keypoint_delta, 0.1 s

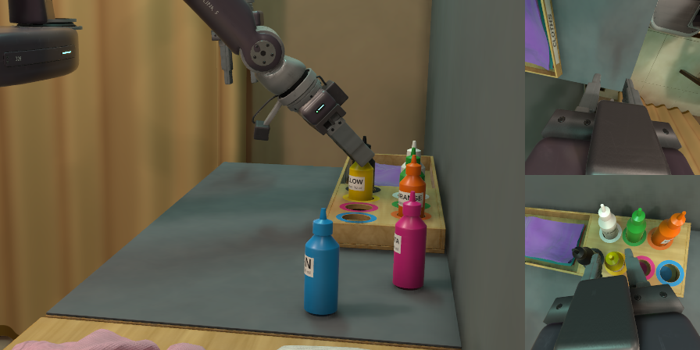R 154 224 1219, 69 71 11, 15 1 -99, 42. L -39 137 1530, 8 100 -2, -98 8 17, 40. Base. Camera 337, 0 21 98, 100 -1 0

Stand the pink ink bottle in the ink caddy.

R498496500501500500501500500 L500500500 B500500500
